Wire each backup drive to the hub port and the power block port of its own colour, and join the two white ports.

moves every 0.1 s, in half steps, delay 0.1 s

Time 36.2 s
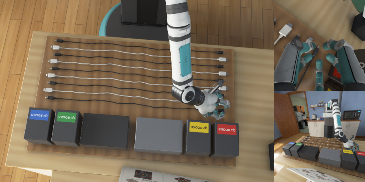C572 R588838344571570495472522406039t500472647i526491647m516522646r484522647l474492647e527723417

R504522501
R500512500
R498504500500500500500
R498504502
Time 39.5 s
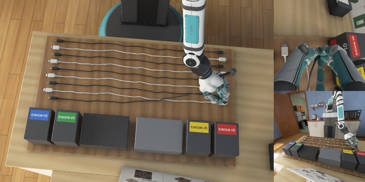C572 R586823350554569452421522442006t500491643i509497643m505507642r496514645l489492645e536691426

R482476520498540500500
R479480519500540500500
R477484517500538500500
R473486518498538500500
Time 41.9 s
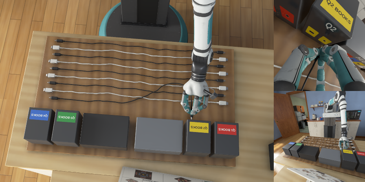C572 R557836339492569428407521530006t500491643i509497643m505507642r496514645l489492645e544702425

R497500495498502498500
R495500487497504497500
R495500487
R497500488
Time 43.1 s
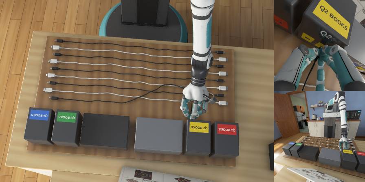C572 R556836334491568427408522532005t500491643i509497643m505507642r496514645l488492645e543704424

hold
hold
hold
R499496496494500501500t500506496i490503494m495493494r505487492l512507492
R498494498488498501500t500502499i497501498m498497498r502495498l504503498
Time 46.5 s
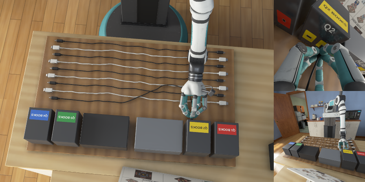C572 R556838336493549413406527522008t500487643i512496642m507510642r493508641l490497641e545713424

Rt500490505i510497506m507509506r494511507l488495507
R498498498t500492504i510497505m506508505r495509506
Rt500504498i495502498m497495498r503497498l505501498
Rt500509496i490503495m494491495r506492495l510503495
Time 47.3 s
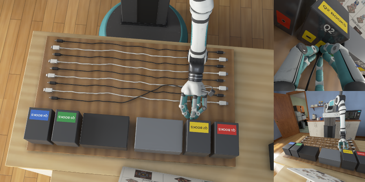C572 R556838335493549413406527522017t500484646i515495646m509513646r490514646l484495646e545712423

Rt500504499i498501499m499499499r500499499l502501499
Rt500512492i482506489m489484489r510485490l518506489
Rt500521485i469510478m481473478r518474479l531510478
Rm483477479l527509480
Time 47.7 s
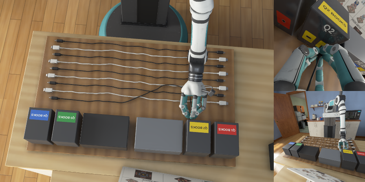C572 R556838335493549413406527522010t500489645i512496644m508511645r491512645l487495644e545712423

Rt500517489i477508484m485480483r515481484l522508484
Rt500516489r515484486
hold
Ri477507483m485479482r516485486
R498502500
R500502498
R499502496t500517488i475508481m484478480r517483484l523508483
R498502492t500520485i472508477m482475476r519481480l527509479
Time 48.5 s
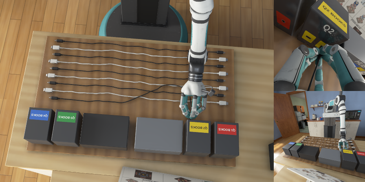C572 R556837335493549413406527522008t500490645i511496644m508510645r491510644l488496644e545713423

R498502490t500522484i469509474m481472473r521478477l530509476
R500502490t500523483i468509472m480471471r523477475l531510474
R499502488
R499504486
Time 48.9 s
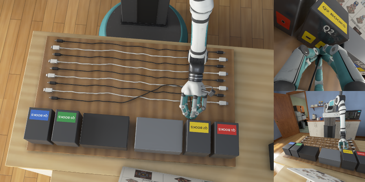C572 R556837335493549413406527522008t500490644i511497644m507511645r491509644l488495644e545713424

hold
Rt500522482i468510472r521475473l531511473
hold
hold
R499502484
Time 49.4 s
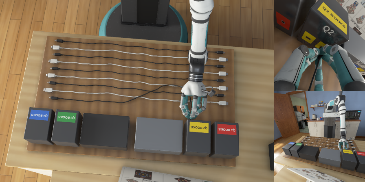C572 R557837335493549413406527522008t500491644i511497644m507511645r490509644l488496644e545713424

R498502482
R498500482
R500500480
hold
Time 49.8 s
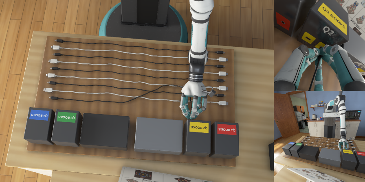C572 R557837334493549413406526522007t500491644i511497643m507511645r490509644l488496644e545713423

hold
R498500480
hold
R500498480
hold
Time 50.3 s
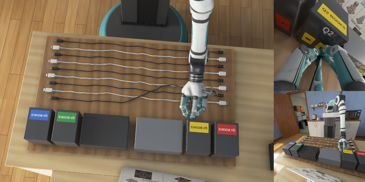C572 R557837334493549413406526522007t500491643i510498643m506512644r489508644l489495643e545713423

R500498480
Rt500521484i470508474l529512474
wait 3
R500498480
R499498478
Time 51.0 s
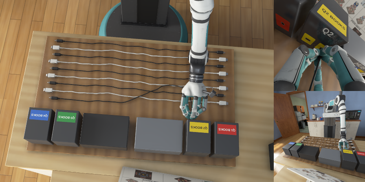C572 R557837334493549413406526523008t500492643i509498643m505512644r488508644l490495643e545712423

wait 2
R499500478
R499502478
R499504478
R499506478
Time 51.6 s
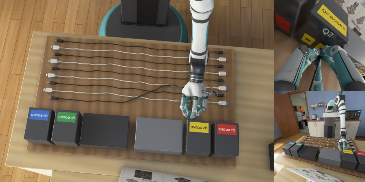C572 R557837334493549413406526523008t500492643i509499642m505512644r488507644l490495643e545712423

R499508478
hold
R497508478
hold
hold
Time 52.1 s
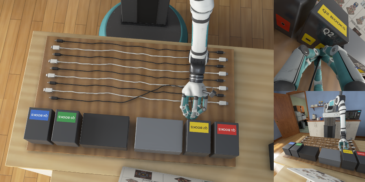C572 R557837334493549413406526522008t500492643i510499642m505512644r488507644l490495643e545713423

R498508482t500516488i476506481m486475479r520481480l523510481
R497510488t500513492i481505487m489479485r517485486l519509487
R496510493t500510494i484504490m491482488r515488489l515507490
R497508495t500508495i486503492m492484490r513490491l513507492
R497506495t500507496i488503494m493486492r512492492l511506493
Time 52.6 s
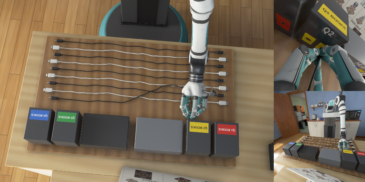C572 R557837334493548413406527522009t500491644i510498643m505512644r488508644l489494644e545713423

R497506495i489502494m494487492r511493492l510506493
Rt500506497i490502495m494488493r510493494l509505494
Ri491502495r510494494
Rt500505497m495489494l508505495
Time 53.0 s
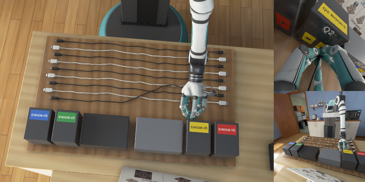C572 R557837334493549413406527522009t500490644i510498644m506512645r488508645l489494644e545713423

Ri492502496m495490494r509494494
R499506494
R499508494l507504495
R499510496i493502496
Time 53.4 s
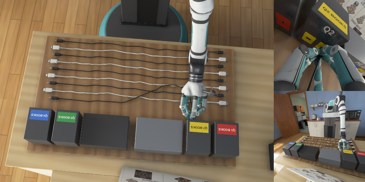C572 R557837334493549413406527522010t500490644i511498643m506513645r488509645l489494644e545713423

R499510496
R497510497m495491495r509494495
hold
hold
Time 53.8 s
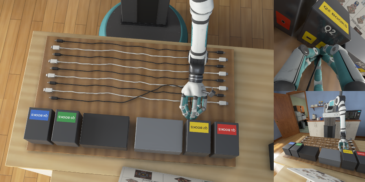C572 R557838334493548413406527522010t500490644i512497644m506513645r488509645l488494644e545714423

hold
hold
R499508494t500510494i483505490m490484489r514487488l515506490
Rt500518488i474508480m484476479r520479478l525510481
R498508490t500519486i471509477m483474476r521477475l527510478
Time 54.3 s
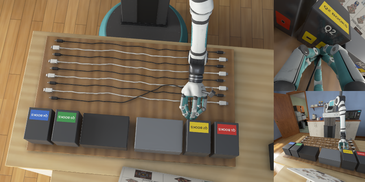C572 R557838334493548413406527522010t500491644i512497644m506513645r488509645l489494644e545714423

R497508488r521478476l526510479
R496510489i472508478
R496510489m485473478
R496510489
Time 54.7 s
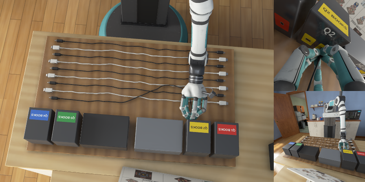C572 R557838333493548413406527522008t500492643i511498643m504513644r488508644l490495643e545714423

R495510487m485473477r522480478l525511479
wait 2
R496508489t500509494i485504491m492485490r512489490l514506491
R496506491t500499500i499500500m500499500r500499500l501500500
R496502493i501500500m500501500r500501500l499500500
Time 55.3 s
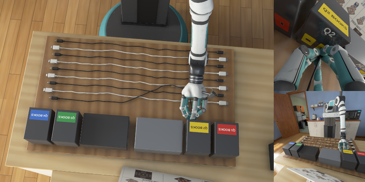C572 R557838333493548413406527522009t500492643i511498643m504513644r487508644l490495643e545714423

R497500495i501500500
R496498501t500500499i502500500m501500499r501500499
R498496509r501501499l500500499
R499496515t500496500i506498501m504503500r499504500l496499500
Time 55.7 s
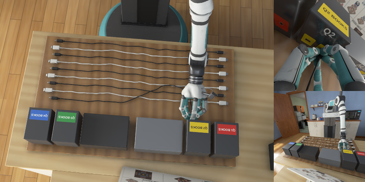C572 R557838333493549413406527522014t500489644i512498643m505515645r485509645l487494644e545714423

R498494519t500489501i511495502m509507501r497510500l489498501
R499490523t500487502i511495503m510508502r497513501l488498502
R502488526t500489502i508496502m507505502r499509501l492499502
R502484528r500504501l496500501
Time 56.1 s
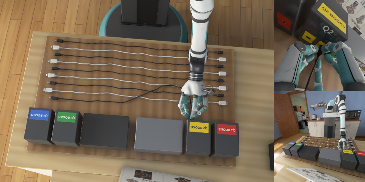C572 R557836336493549413406527522029t500479645i521494645m512520645r484518645l479492645e545711424

R500476529t500497501i502499501m501500501
R498472531
R498464531
R488452537i501499500
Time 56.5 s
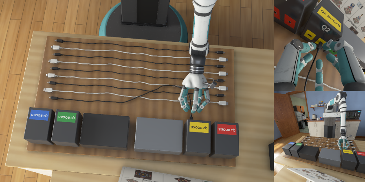C572 R557832342493549413406527522038t500473646i525492646m515522647r483522646l475492646e547705426

R472440543500504500500
R452436543502512500500
R437436538504520499500
R420448529504530499500
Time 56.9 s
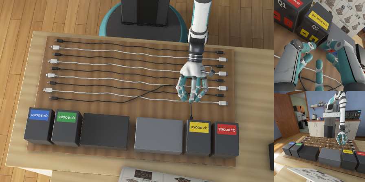C572 R552819351491550414407527526038t500473647i526491647m515522647r484522646l475492646e545691429

R409464522504536499500
R401478517506538499500
R399484514506540499500
R398488510506540499500
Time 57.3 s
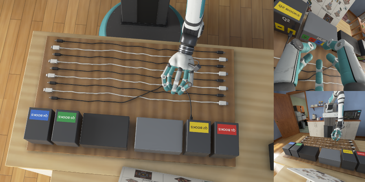C572 R533811356472553420416526547038t500473647i526491647m515522647r484522646l475492646e540680432

R397492508505538497500
R397494508505538497500
R397498508505540497500
R399498505503540497500
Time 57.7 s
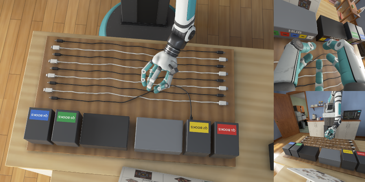C572 R513809358454557431431526568038t500473647i526491647m515522647r484522646l475492646e531677431

R396500504503538497500
R396502504503538495500
R396502504503538495500
R396504504503538495500
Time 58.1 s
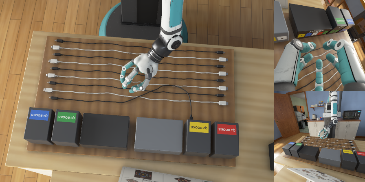C572 R488808359437560451457525587038t500473647i526491647m515522647r484522646l475492646e521677429

R396506504503538495500
R396508502503538495500
R398510499501538496500
R398516499501538496500
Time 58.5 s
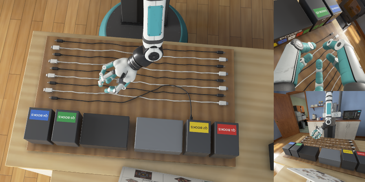C572 R466809360429564472484524596038t500473647i526491647m515522647r484522646l475492646e510680426

R399522497501538496500
R403532494501538494500
R407542493501536494500
R416550489499528496500
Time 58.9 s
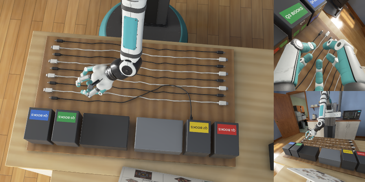C572 R447813360426567491509523597038t500473647i526491647m515522647r484522646l475492646e498690422

R430556486500518498500
R444552487500510500500
R457546491
R468538493
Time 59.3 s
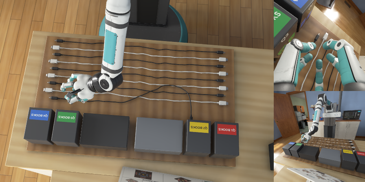C572 R429825357428569506528522593038t500473647i526491647m515522647r484522646l475492646e489706419

R476528495
R487514499
R496504501
hold
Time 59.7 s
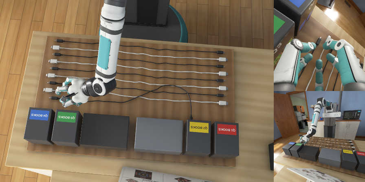C572 R423831356428569506529522593038t500473647i526491647m515522647r484522646l475492646e486714419

hold
hold
hold
R502502500
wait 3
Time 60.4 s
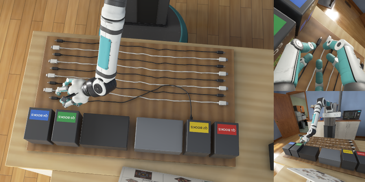C572 R423831356428569506528522593038t500473647i526491647m515522647r484522646l475492646e486714418

R480506504
R462514506500500498500
R447522509
R444526508498502498500
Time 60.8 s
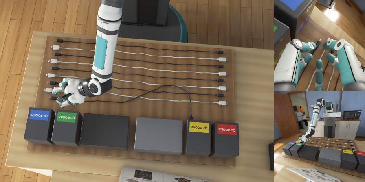C572 R418833356428569506528522593038t500473647i526491647m515522647r484522646l475492646e484715419

R455534508
R470538504
R486534503
R494526501
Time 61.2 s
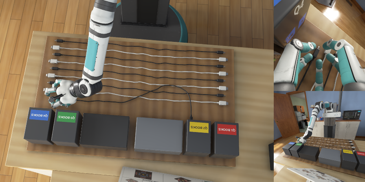C572 R410840357429570506530522593038t500473647i526491647m515522647r484522646l475492646e479723420

R498514502
R498506502
Rr499501501l498500501
hold
Rt500502500i499501500m499498500l499500501
R498504502t500505500i495502500m497495500r501498501l503501501
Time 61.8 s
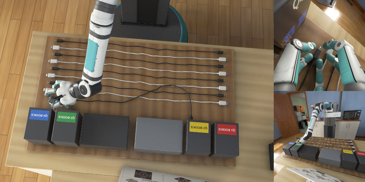C572 R409843357429570506529523593036t500473647i526491647m515522647r486521646l476492646e479727421

R498506502t500508500i492503500m495493500r503495501l506502501
R498508502t500510500i490503500m494491500r505492501l509503501
R498508502t500505500i490503500m497495500r505492501
R498508502t500505500i495502500m496495499r497501500l498501500
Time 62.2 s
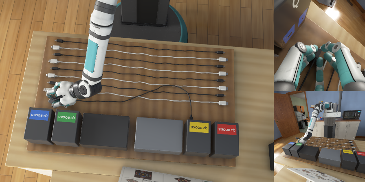C572 R409844357429570506529523593020t500483647i518494647m510515647r490516647l483492647e478728421

Rt500501499i498501498m498497498r500497498l502503498
Rt500506497i493502495m495493495r503492495l508506495
R500504502t500510494i487504491m491488491r507485492l515508491
Rt500512492i483505489m489485488r510481488l519510487
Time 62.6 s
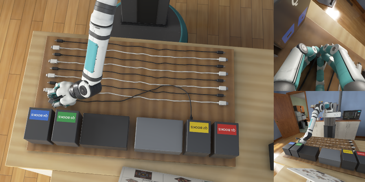C572 R409844357429570506529523593011t500487645i511496644m507509644r494515645l486492645e478728421

Rt500507495i489504493m493490493r506485491l514509491
Rt500504497i493503495m495493495r504488493l511508493
Rt500508495i488505491m492489491r507483489l516510489
R500498502
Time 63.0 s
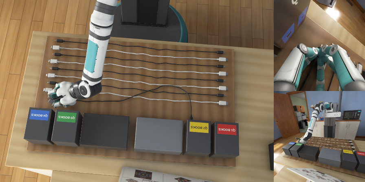C572 R409844357428570506529523593006t500489643i509496643m505507643r495514645l488492645e478729421

R500488502i488505492
R502474502
R506458507500498500500
R509444514500494500500
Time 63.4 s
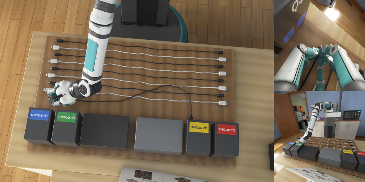C572 R409841357428570505529523593006t500490643i509497642m505507643r495513645l489492645e478726421

R514436528500484500500
R520434537500474500500
R523438542500466500500
R525442542500464500500
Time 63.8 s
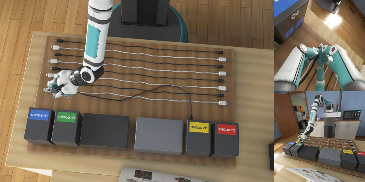C572 R413827363428569495515523596006t500490643i509497642m505507643r495513645l489492645e479705422

R526446544500464502500
R526446544500464502500
R526448544500462500500
R530450543500462500500
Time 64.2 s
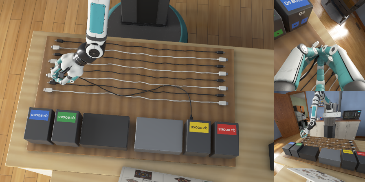C572 R418814371432569475488523596006t500490643i509497642m505507643r495513645l489492645e479684430

R535454541500462500500
R541456540500462500500
R547462537500462500500
R554468533500462500500
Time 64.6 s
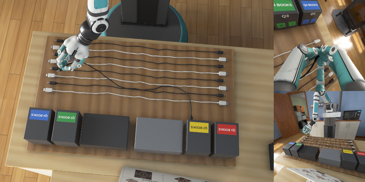C572 R425805378440569459465524591006t500490643i509497642m505507643r495513645l489492645e479669440

R558474531500462500500
R561478528500462500500
R564484523500462500500
R566490521500462500500
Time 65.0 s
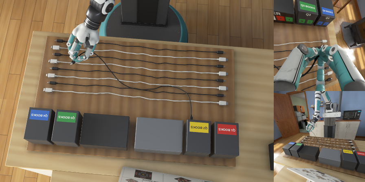C572 R440799385455569442438523575006t500490643i509497642m505507643r495513645l489492645e481660448

R567494516498462500500
R568500514498462498500
R570504510500462498500
R569508506500462500500
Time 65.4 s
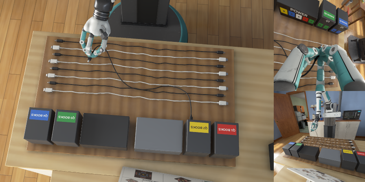C572 R455797388473568432420524555006t500490643i509497642m505507643r495513645l489492645e482656451

R572514501500464500500
R574520492498468498500
R577530475500478498500
R573542460500490500500
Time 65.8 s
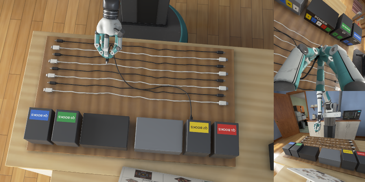C572 R470800387489568427410524536006t500490643i509497642m505507643r495513645l489492645e484658449

R561554442
R544562429
R528566422
R518566421
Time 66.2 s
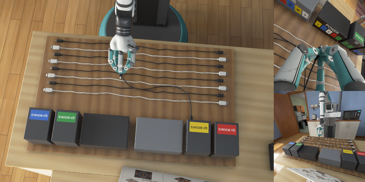C572 R483812373492568427408524532006t500490643i509497642m505507643r495513645l489492645e491668436

R513564419
R510562422
R508558433
R504550442
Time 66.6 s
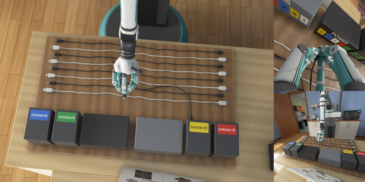C572 R486826356492568427408524532006t500490643i509497642m505507643r495513645l489492645e495683426

R502540453
R498532464
R497522474
R497516484
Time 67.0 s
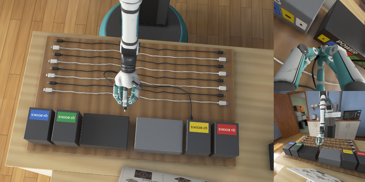C572 R487834346492568427408524532006t500490643i509497642m505507643r495513645l489492645e496694421

R499508494
R500504500
hold
hold
R499500494499500504500
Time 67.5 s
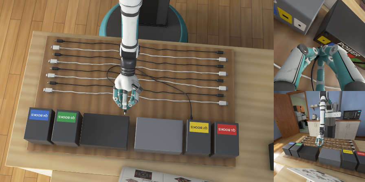C572 R487836345492568427408524532006t500490643i509497642m505507643r495513645l489492645e496696420

R499502488498500511500
R501502487
R500502492
R498500492
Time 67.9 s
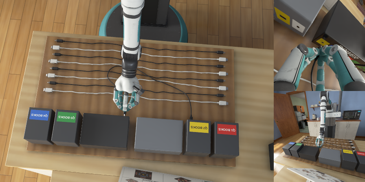C572 R487836342489567427407520532006t500490643i509497642m505507643r495513645l489492645e498697420

R498500492
R498500492
R499502494
R498502492
